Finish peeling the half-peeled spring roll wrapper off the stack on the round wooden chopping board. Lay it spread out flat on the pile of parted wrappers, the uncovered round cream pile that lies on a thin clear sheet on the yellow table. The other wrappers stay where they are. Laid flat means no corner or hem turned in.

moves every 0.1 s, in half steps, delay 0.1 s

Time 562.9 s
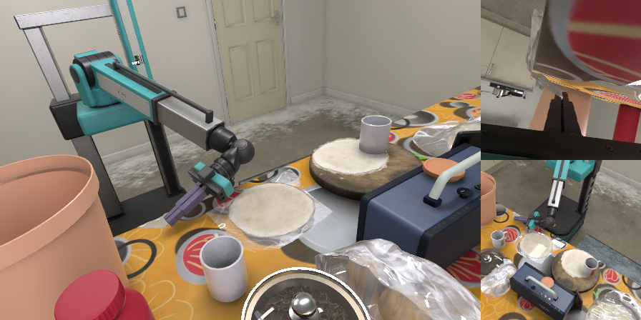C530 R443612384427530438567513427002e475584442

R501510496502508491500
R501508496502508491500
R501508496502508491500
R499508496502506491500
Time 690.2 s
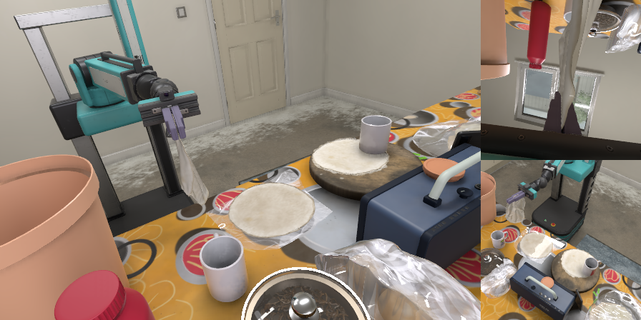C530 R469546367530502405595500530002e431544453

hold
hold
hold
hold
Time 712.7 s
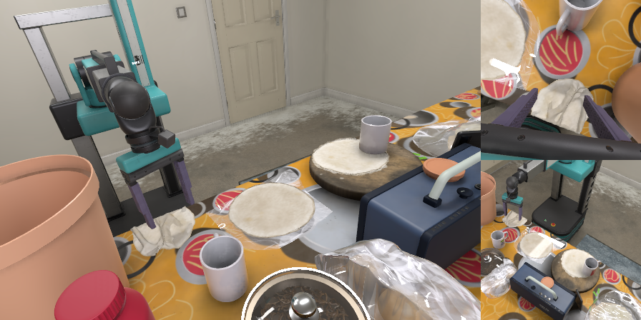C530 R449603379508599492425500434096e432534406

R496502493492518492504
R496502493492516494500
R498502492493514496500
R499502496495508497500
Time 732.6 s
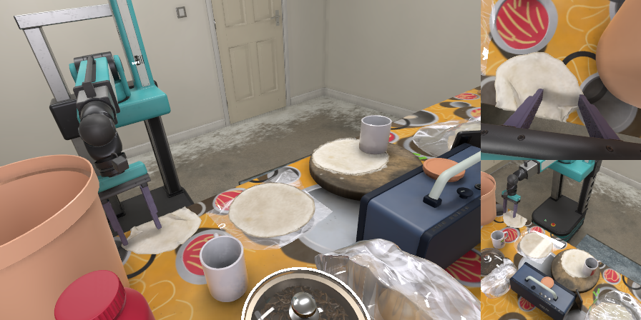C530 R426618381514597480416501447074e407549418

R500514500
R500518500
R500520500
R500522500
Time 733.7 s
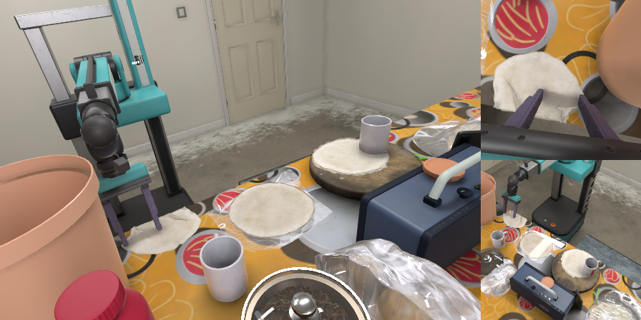C530 R426619381513597478415500447074e407550419

hold
R498526499501502502507
hold
R497526497501502502508
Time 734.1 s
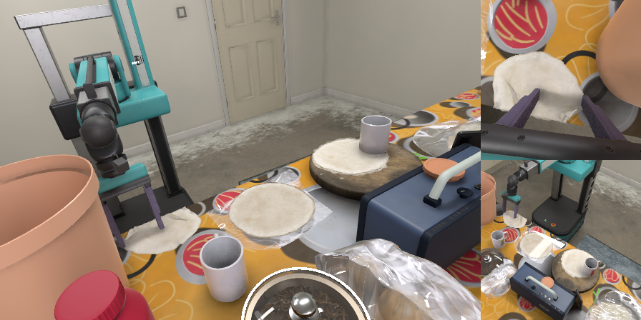C530 R426619381514597478415500447088e407550418

R495526497
R498526499501502502507
R495526497
R498526499501502502507
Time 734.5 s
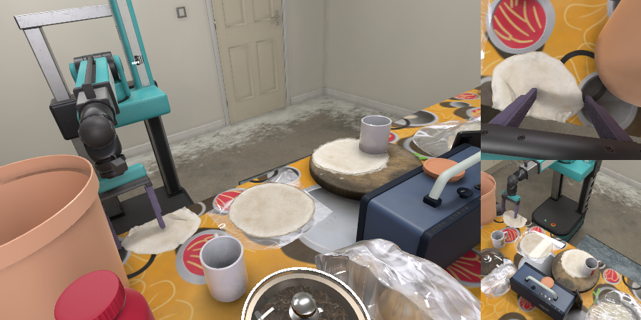C530 R425619380514597478415500448100e406550418

hold
R500524500501502504506
R499524498
R497524497501502502506
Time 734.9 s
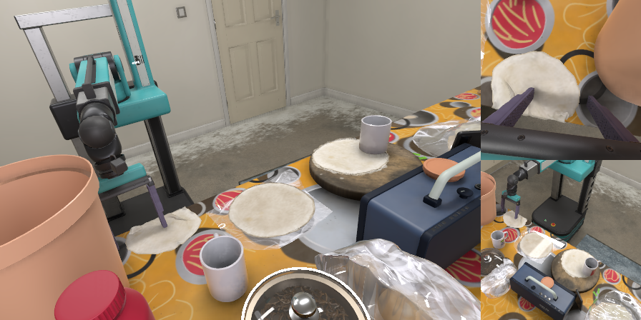C530 R425619381514597479414501448112e406550418

R495524497
R495524495
hold
hold
hold
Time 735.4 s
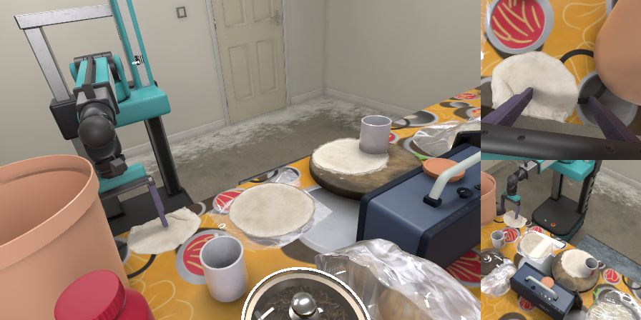C530 R425619381514597479414501449117e406550418

R501496496
R503486497
R516468500501502502500
R526454505501502504500
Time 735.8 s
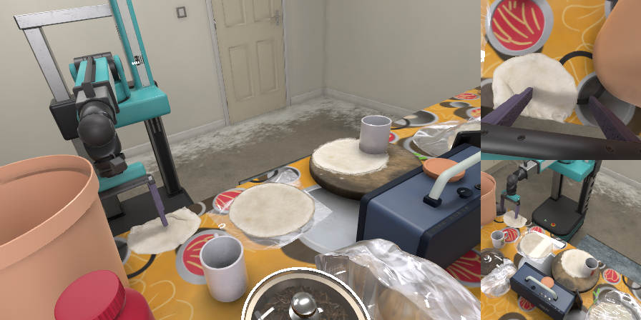C530 R425618380513597479414500449118e407548418

R539452506503502503500
R546458508505502503500
R544466508505502503500
R540476508503502503500
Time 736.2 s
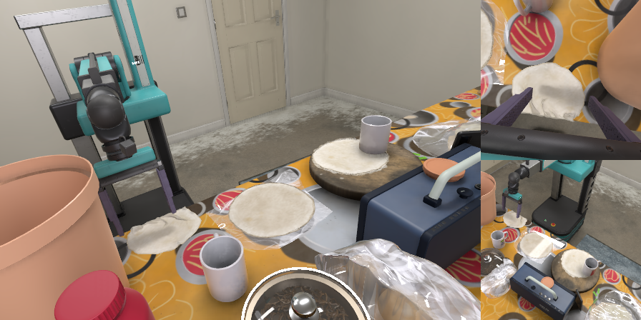C530 R434608382510598481413499450118e414540417

R524488504
R509496502
hold
hold
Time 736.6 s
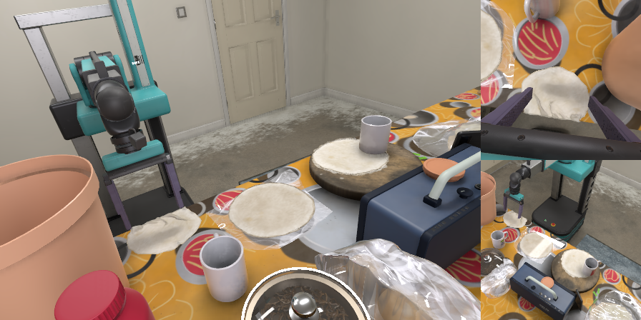C530 R438605382509598482413499451118e420537417

hold
hold
R482504503502494499476
R462510506502486499460
R443514510502478501460
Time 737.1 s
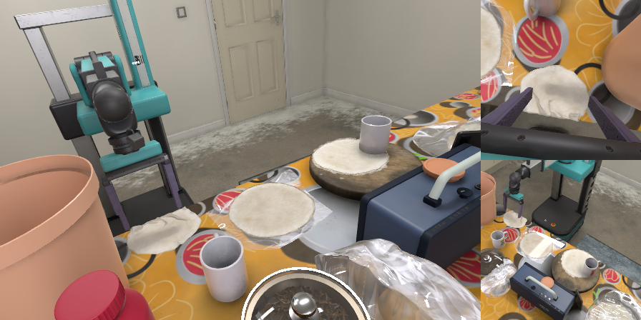C530 R435606383509598483414499448118e419537417

R435518512502472501460
R441520512504474501500
R453522509502482501500
R472530506
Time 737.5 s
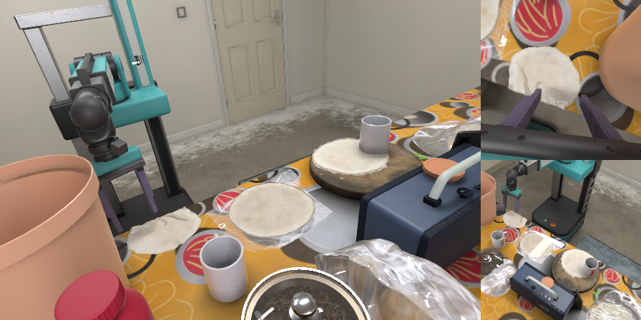C530 R423610385512598487425500434078e407540418

R490536503
R498536499
R500532500
R500518500
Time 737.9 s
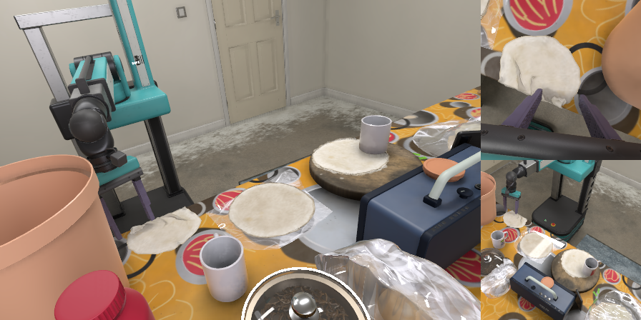C530 R421617386512598487426500433078e404546418

hold
R500500500502500499460
R500500500502500499460
R500500500500500500460
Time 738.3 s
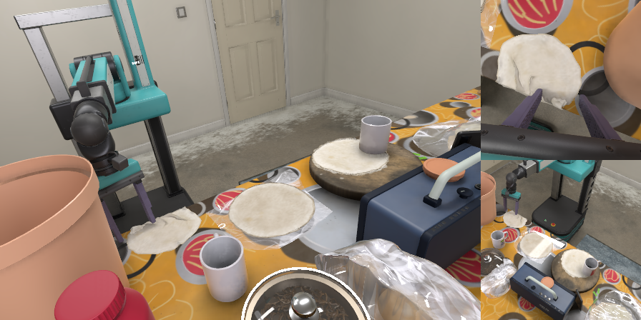C530 R421618386512598487426500433078e404548418

hold
R500500500500500500461
hold
hold
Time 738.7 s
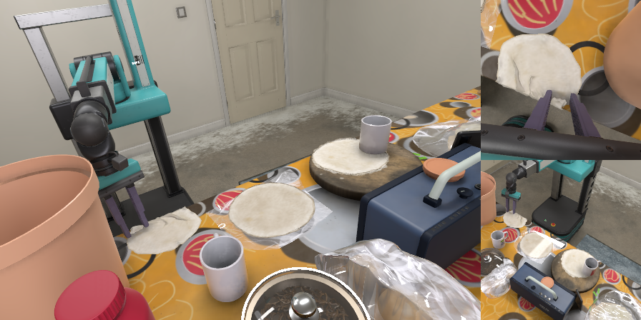C530 R421618386512598487426500433038e404548418

hold
hold
hold
R500504500
R500510500
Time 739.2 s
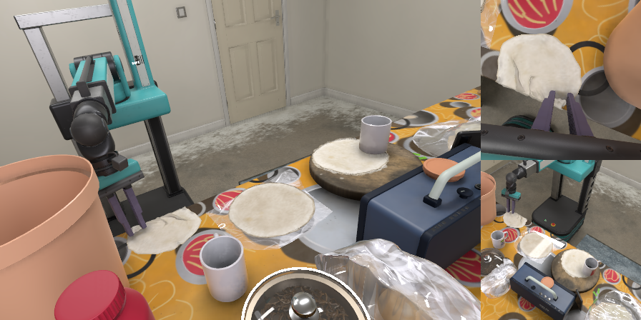C530 R421618386512599488426500433024e404548418

R500514500
R500514500
R500518500
R500520500
